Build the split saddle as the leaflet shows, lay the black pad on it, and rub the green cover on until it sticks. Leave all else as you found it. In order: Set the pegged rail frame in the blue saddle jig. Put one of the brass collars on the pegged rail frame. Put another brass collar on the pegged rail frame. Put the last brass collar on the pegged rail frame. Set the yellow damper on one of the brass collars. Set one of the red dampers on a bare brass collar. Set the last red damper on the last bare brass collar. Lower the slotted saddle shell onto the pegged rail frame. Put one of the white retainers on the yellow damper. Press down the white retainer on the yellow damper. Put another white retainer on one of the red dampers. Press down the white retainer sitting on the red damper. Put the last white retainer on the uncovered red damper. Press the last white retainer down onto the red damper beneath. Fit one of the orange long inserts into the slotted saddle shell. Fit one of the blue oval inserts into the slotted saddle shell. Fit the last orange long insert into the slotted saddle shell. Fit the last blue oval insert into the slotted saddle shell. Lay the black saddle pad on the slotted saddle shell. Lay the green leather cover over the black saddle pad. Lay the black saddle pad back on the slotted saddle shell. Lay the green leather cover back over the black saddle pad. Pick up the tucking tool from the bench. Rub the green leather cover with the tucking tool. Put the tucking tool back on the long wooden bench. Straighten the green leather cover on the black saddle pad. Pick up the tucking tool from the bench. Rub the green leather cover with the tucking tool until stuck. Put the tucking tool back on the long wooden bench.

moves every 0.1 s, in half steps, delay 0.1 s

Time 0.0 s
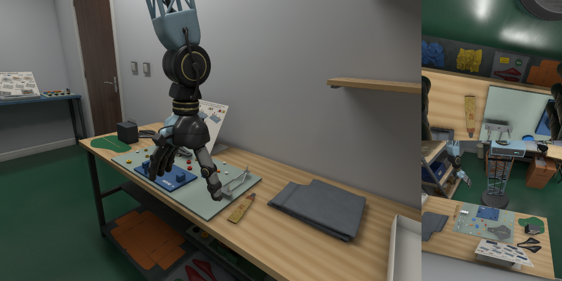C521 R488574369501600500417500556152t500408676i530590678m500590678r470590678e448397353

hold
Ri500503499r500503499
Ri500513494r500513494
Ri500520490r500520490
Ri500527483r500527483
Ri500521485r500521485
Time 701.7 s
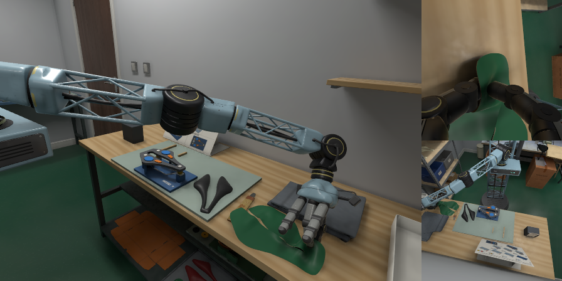C521 R576618365475580446432446451000t500482677i530624658m500504673r470625657e480536400

R505506503507500500500
hold
hold
hold
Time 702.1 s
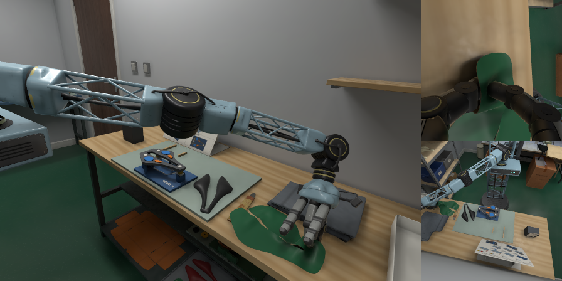C521 R577619366475582448432447449000t500482677i530624658m500504673r470625657e481536398

hold
R502498497499498497500
R503496492502498494500
R504494490503498492500
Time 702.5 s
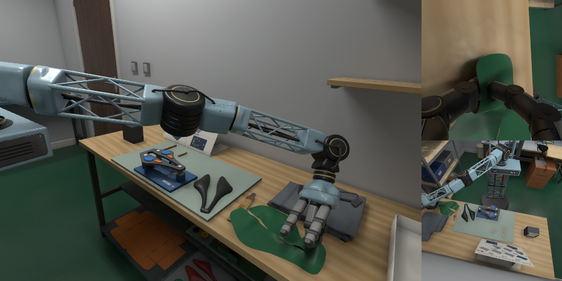C521 R577619365477583449431449448000t500482677i530624658m500504673r470625657e480534402

R506494487501498491500e488484542
R510498485503498492500
R509500486504498493500
R509502486504498493500
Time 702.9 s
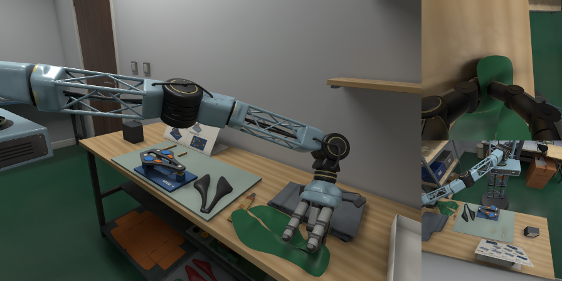C521 R579618362482585451429454446000t500482677i530624658m500504673r470625657e479531407

R507504493503498495500
hold
R502500497
hold
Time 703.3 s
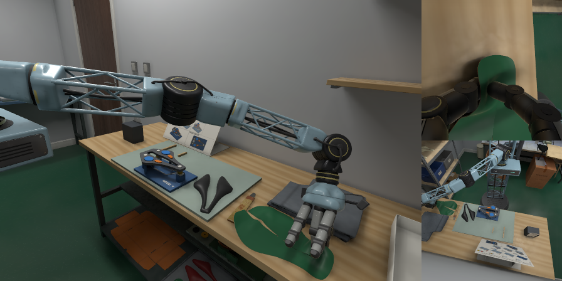C521 R580619361484586452429456445000t500482677i530624658m500504673r470625657e479531408

R500500500
Rt500503499m500495498
Rt500489499m500511503
hold
Rt500491499m500511503
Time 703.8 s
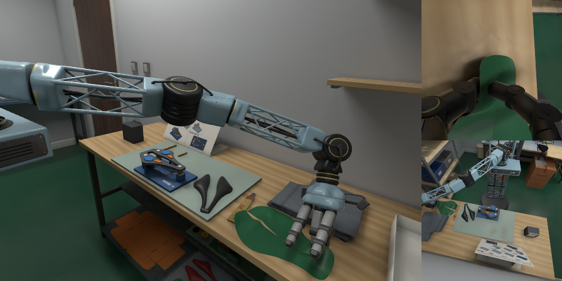C521 R580619361485586452429456445012t500476677i530624658m500510675r470625657e479531408

Rm500511502
Rm500511502
Rm500511501
Rm500511501
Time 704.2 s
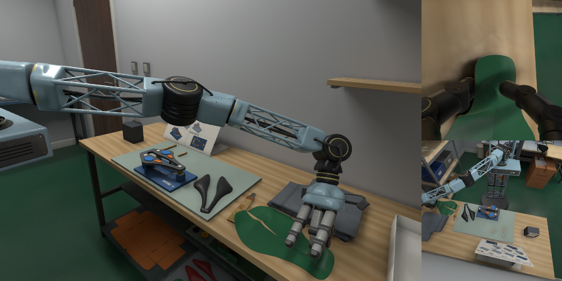C521 R580619361485586452429456445028t500472676i530624658m500523678r470625657e479531408

Rm500511501
Rm500511501
Rm500509500
hold
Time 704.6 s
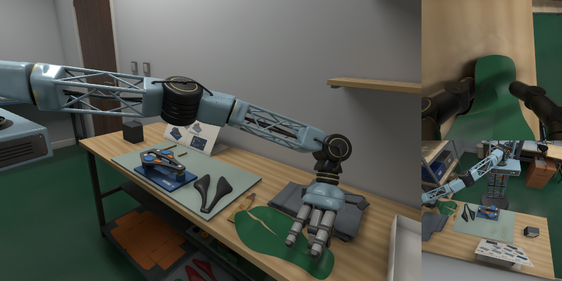C521 R580619361485586452429456445041t500471676i530624658m500536678r470625657e479531408

hold
R500500500501500498500
R503500502504500498500
R506500506507498497500
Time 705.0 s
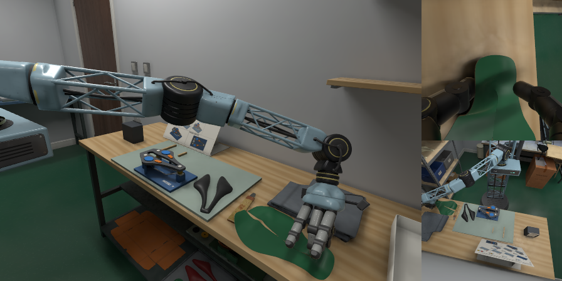C521 R580619361485587453428458444044t500471676i530624658m500539678r470625657e479530408

R509498508509496496500
R511496512513496494500
R513492513518496495500
R511490512520496494500
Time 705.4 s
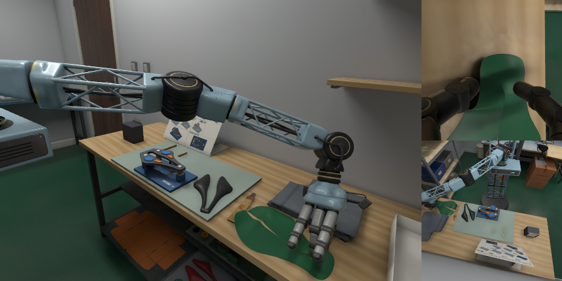C521 R583618364489591461429465439044t500471676i530624658m500539678r470625657e479526408

R508480510524494492500
R502472511526492493500
R496466510526492493500
R493468507525492494500
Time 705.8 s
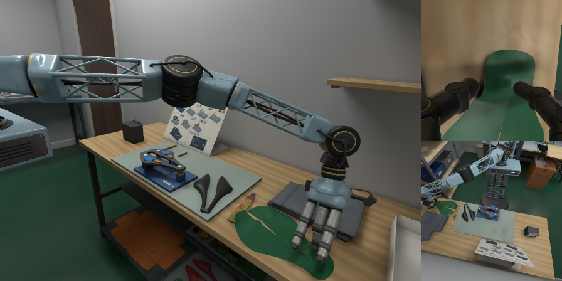C521 R584613366496597477431481430044t500471676i530624658m500539678r470625657e479513410

R490468505521494497500e496450502
R491470504518494497500
R491476504515496498500
R493482503513496499500
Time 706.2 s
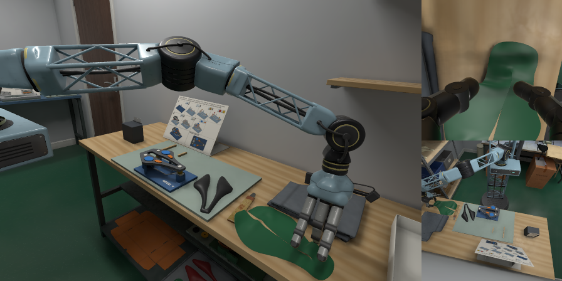C521 R582607367500600491434493425044t500471676i530624658m500539678r470625657e478503410

R496490502507498500500
hold
hold
hold
hold
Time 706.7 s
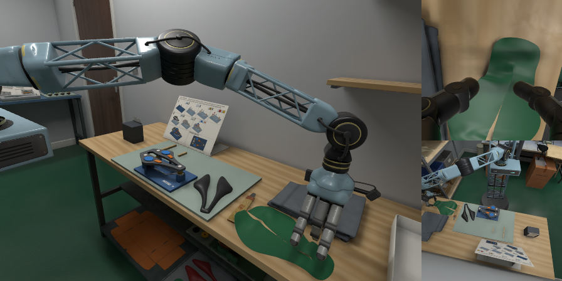C521 R582606368500600494434496425044t500471676i530624658m500539678r470625657e478501409

hold
Rt500497501m500503501
Rt500481505m500515503r500502498
Rt500458506i500501499m500531504r500501499
Rt500444500m500543500
Rt500453495m500535497r500501499
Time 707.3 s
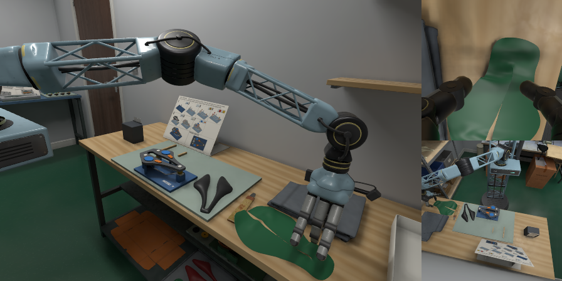C521 R582606368500600494434496425093t500446683i530624658m500561682r470625657e478501409

Ri500502498m500521496
Rt500487495
hold
hold
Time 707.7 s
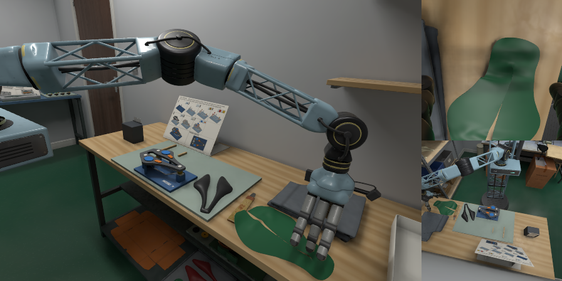C521 R582606368500600494434496425152t500409677i530623659m500590679r470624658e478501409

R480488506500490500500t500502499i500502498m500497499r500501499
R460478515500480500500t500506499m500494499
R449476524500472500500t500509499i500502498m500491499r500501499
R446486525502466501500t500510500m500491500
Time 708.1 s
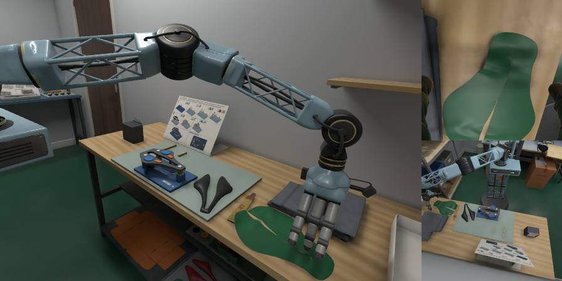C521 R576603370501600495442496419148t500413676i530622659m500584678r470623658e474493416

R446492522502462501500t500510500m500490500
R447492521501462503500t500508500m500490500
R448494522499464502500t500506500m500489500e472462532
R450498523500466500500t500506500m500489500e472464532
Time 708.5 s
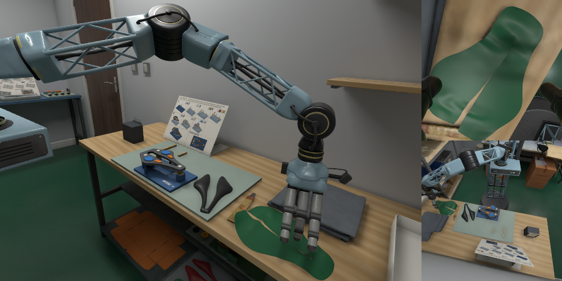C521 R565602374502600496467497406124t500424676i530622659m500572678r470623659e468482423

R448498522502466501500t500506500m500489500
R449498520501466503500t500507499m500489500
R453500518501468503500t500508499m500489500
R454500520501468503500t500508499m500489500
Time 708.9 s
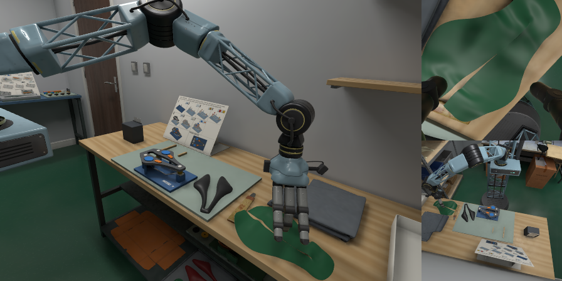C521 R554602379502600497492497400103t500432676i530622659m500558678r470623659e462473427

R455498519499468502500t500508500m500489498
R456500517500470500500t500509500m500488492
R458504518502472501500t500510500m500489488
R460502518501472503500t500510500m500490485
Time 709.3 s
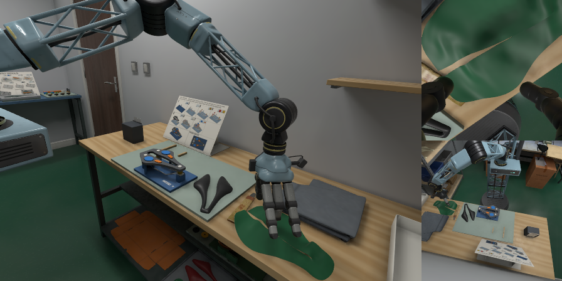C521 R545602383503600498516497401078t500441676i530622659m500542673r470623659e458465428

R460502518501472503500t500509500m500491490
R462502516501472503500t500509495m500496494e482476505
R461504513502474501500t500511490m500496498e484480506
R464504515500476500500t500511485m500496499e485478502
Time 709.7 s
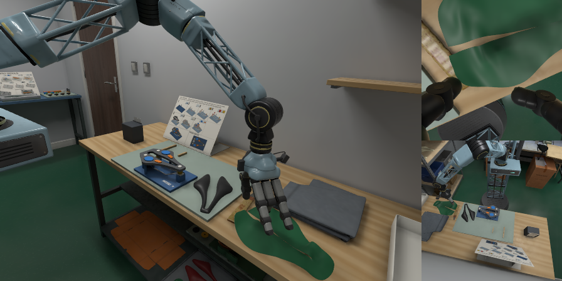C521 R536603386502600499537498407057t500452674i530622659m500533660r470623659e454460429

R464504515499476502500t500510486e486478500
R464504515501476503500t500510491m500498500e487480499
R467504515502476501500t500504501i500501499m500494498r500500499
R468504513500476500500t500495504i500503497m500499500r500502498
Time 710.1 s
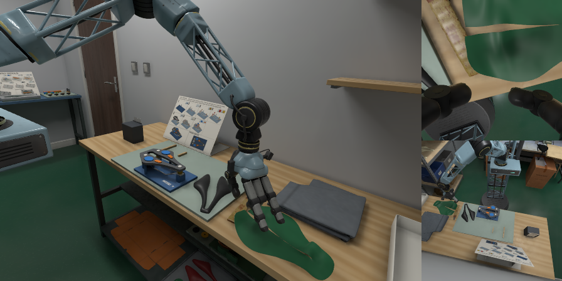C521 R529604390502600499553498415040t500466658i530622659m500529660r470623659e451455428

R468504513499478502500t500497500i500503497m500501501
R468506513501478503500t500501497
R471508512502480501500t500504497
R470506510500480500500
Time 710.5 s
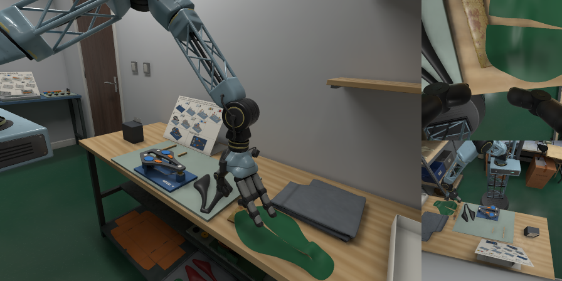C521 R522605393502600500567499426041t500465659i530621660m500529660r470622659e449451427

R472506511500480500500t500503500
R471508512501480503500i500505496r500504497
R475508510499480502500t500502500
R474508512500480500500i500503497r500502498
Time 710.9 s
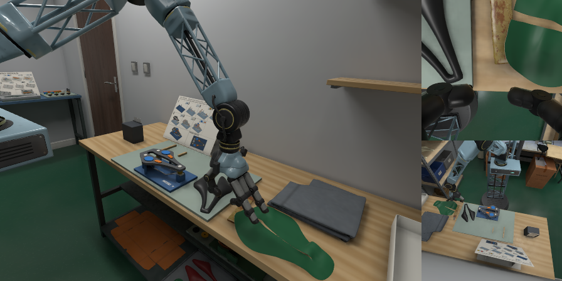C521 R516607395501600500577499437038t500468658i530623658m500529660r470624658e447448426

R474508512502482501500
R476508508501482503500
R477510509499482502500
R476510511500482500500e496496502
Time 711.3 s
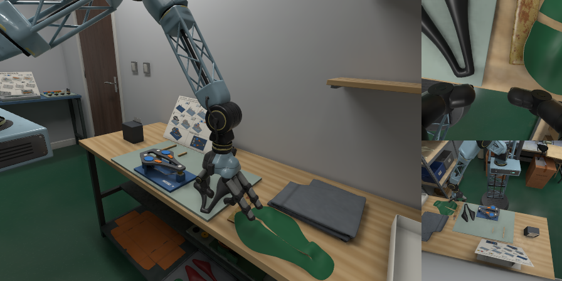C521 R511608397500600500586500448037t500469658i530625656m500529660r470625656e447446425

R477510509500484500500
R479512508500484500500
R480514509500484500500
R480514509502484501500
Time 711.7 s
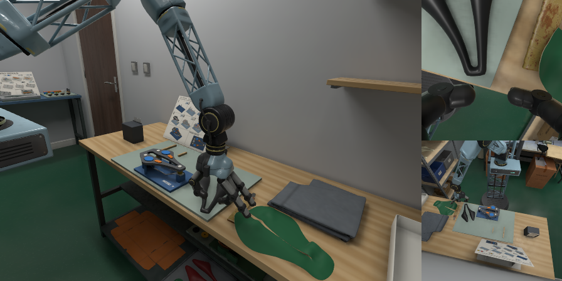C521 R506611399501600500591499460037t500469658i530625656m500529660r470625657e446445425

R484516506502484501500
R487516506500484500500
R487518506499488502500
R490520505500490500500
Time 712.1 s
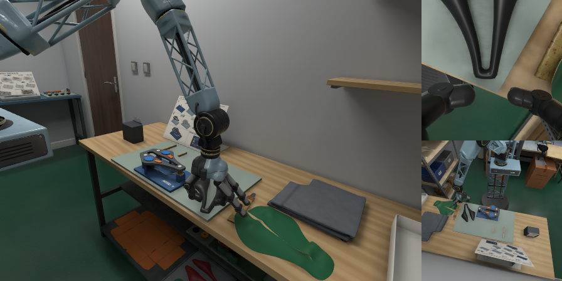C521 R502615401500600500596500471037t500469658i530625656m500529660r470625657e448446423

R493520503
R497516498
hold
hold
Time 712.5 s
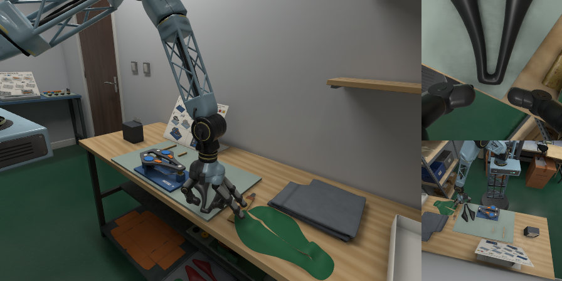C521 R501618401500600500597500474037t500469658i530625656m500529660r470625657e450447422

R499500502
hold
hold
hold
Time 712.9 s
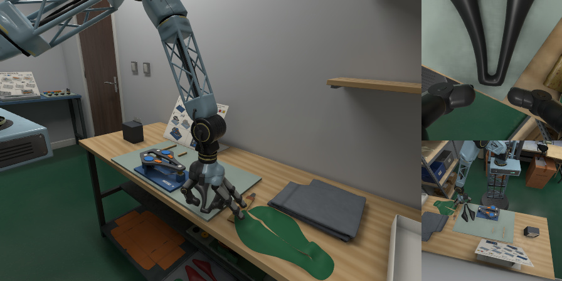C521 R501619402500600500597500474037t500469658i530625656m500529660r470625657e450447422

R498510499500504500500
R498522499499506502500
R498526499
R499520502500502500500
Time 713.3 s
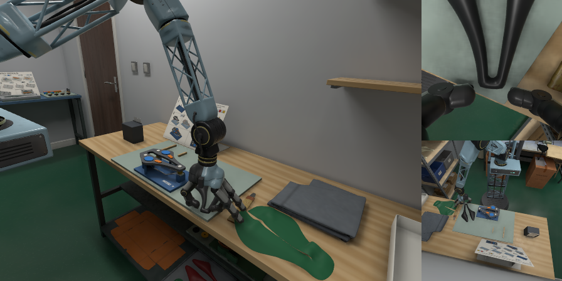C521 R501622401499600500596501471037t500469658i530625656m500529660r470625657e452451423

R500516500
R500512500
hold
R499502502
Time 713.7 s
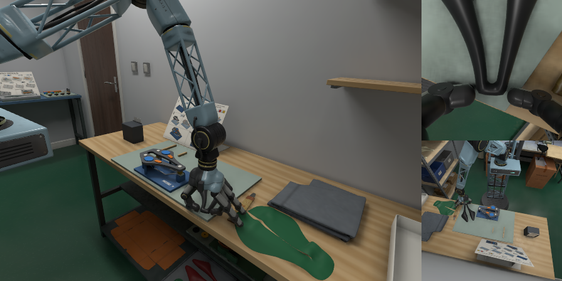C521 R501625401500600500596500471037t500469658i530625656m500529660r470625657e453452422

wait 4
Rt500502500m500499501
Rt500505500m500496501
hold
Rt500504500m500495501
Rt500503500m500495500
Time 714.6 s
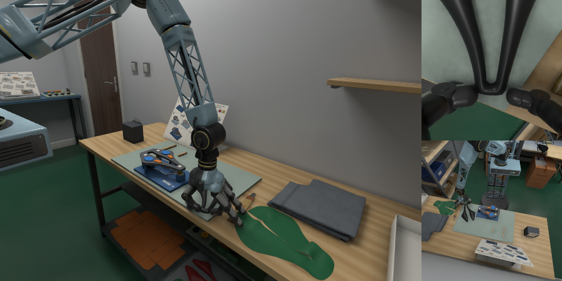C521 R501624401500600500596500471030t500473658i530625656m500526660r470625657e453452422

Rt500503500m500495500
Rm500495500
Rt500503500
Rt500499500i500499501m500499500
Rt500502498i500496503m500495498r500496503
Rt500504498i500493506m500492497r500493506
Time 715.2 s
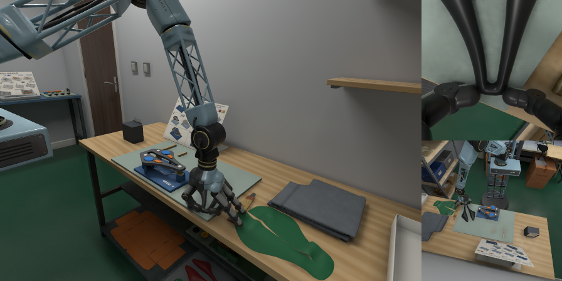C521 R501624401500600500596500471025t500474658i530625657m500523660r470625657e453452422

Ri500493506m500492497r500493506
Ri500492506r500492506
Rt500505498m500493497r500492506
Ri500492506r500492506
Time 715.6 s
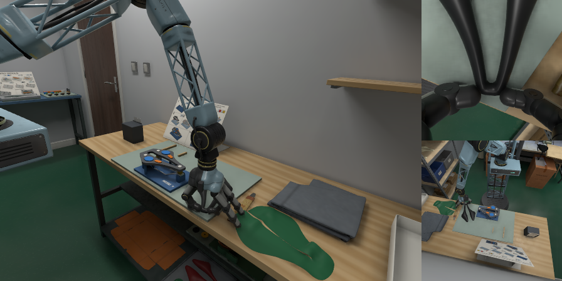C521 R501625401500600500596500471021t500475658i530620661m500519659r470616664e453452422

Ri500492506m500494498r500492505
Rr500492505
Rt500504499m500495499r500492505
Ri500492506m500496499r500492505
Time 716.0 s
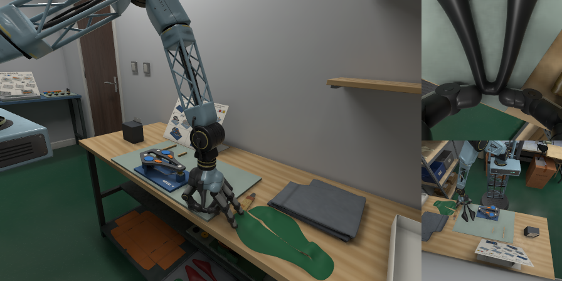C521 R501624402501600500596499470019t500476657i530619662m500518659r470606671e453451422

Rt500503499m500497499r500495503
R498502499m500497499r500500499
R498492499494500506500t500502500i500492506m500498500r500505497
R499478502487500509500r500508495
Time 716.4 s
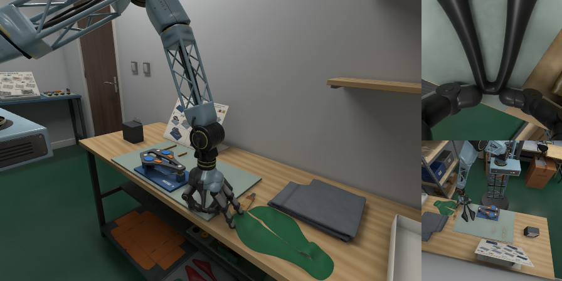C521 R501624401501600499596499470019t500477658i530617663m500519660r470601673e452452424

R500458507479500510500i500497502m500498499r500510494e447510587
R502444508473498509500t500502499i500503498m500498499r500509494e439504585
R502444508474496507500i500506496r500508494e444502569
R504450509477494507500i500506496r500507495e451506562
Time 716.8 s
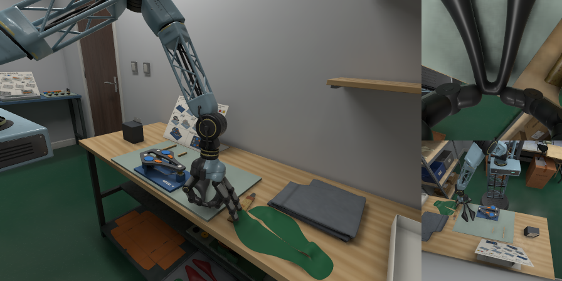C521 R501615402496599485596500471021t500476658i530614666m500520661r470613666e441452439

R504452509480492506500i500504496r500506496e453510560
R504452512480492506500i500504497r500504497e452512557
R503454514478492505500r500502498e454514554
R506454516478490505500e455514549
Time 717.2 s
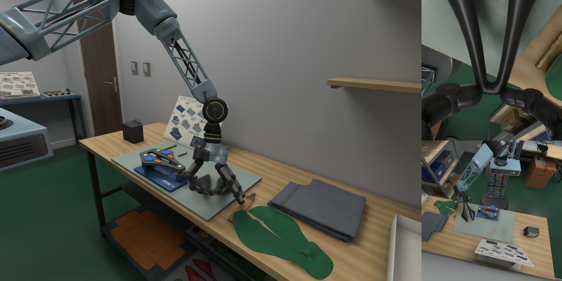C521 R502605404493595471597500476021t500476658i530620661m500520661r470619662e431453450

R505454518481488504500i500502498r500502498e457514546
R504458517481490504500e460514541
R502472511487494501500e477512525
hold
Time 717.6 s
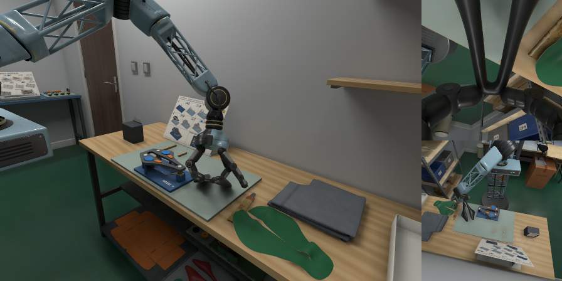C521 R503595408493590458599500483021t500476658i530620661m500520661r470621660e423455458

Rm500498499r500501500
hold
hold
R500500500
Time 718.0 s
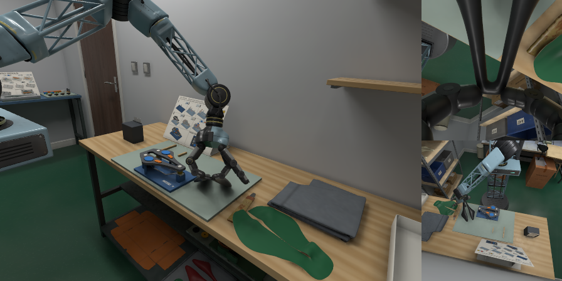C521 R503595408493590457599500484021t500476658i530620661m500521661r470623659e423456458

R501490506494496501500r500501499
R502472515489490502500
R503458525485486502500
R504454527480484502500r500499500
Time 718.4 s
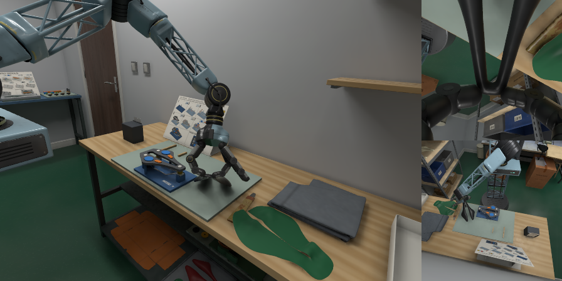C521 R503591410494588452599500488021t500476658i530620661m500521661r470623659e418456462

R504456527480484502500
R504456531481482500500
R503454533479480499500
R505454534479480499500
